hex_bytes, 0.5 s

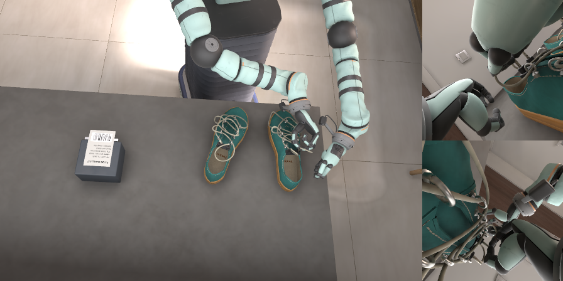R 318 900 354, -41 23 -88, 91 0 -43, 0, tips 14 32 91, 16 44 92, 6 38 53. L 373 949 293, -37 81 -47, 36 58 73, 7, tips 15 -26 91, 15 -53 91, 5 -36 62. Base. Camera 1014, 6 92 39, 100 -6 0

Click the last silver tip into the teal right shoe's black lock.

87480381F800800800FF98008008008008008008008008008028027FC800800800EA9800800800800800800800800800800800800
